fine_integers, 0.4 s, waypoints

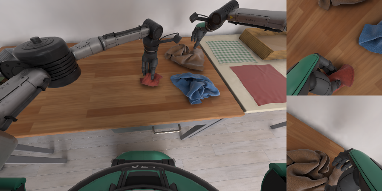R 730 -299 919, 8 -1 -100, 99 -8 9, 50, tips 15 15 125, 21 79 125, 4 79 125, -13 80 122, -28 82 110. L 522 -47 854, -59 3 -81, -81 3 59, 7, tips 16 -37 124, 21 -59 126, 4 -60 125, -13 -54 122, -28 -56 109. Base. Head 0 49. Camera 138 0 1264, 54 0 -84, 0 -100 0
72980,-29897,91901,22548,20896,832,4972,1483,1459,12460,2124,7933,12539,408,7929,12525,-1284,7983,12199,-2769,8151,10964,52243,-4694,85411,18232,-19055,-6265,744,1598,-3700,12366,2148,-5920,12555,400,-5968,12520,-1299,-5386,12191,-2759,-5574,10911,0,0,0,-7,8500

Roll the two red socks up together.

72978,-29898,91896,22550,20901,835,4991,1491,1435,12460,2121,7952,12540,412,7934,12521,-1281,8001,12201,-2763,8106,10951,52950,-4473,85190,17955,-17833,-7027,0,1747,-5654,11593,2048,-4620,12055,479,-5314,12212,-1299,-5285,12191,-2759,-5474,10911,15,8,0,-27,8477
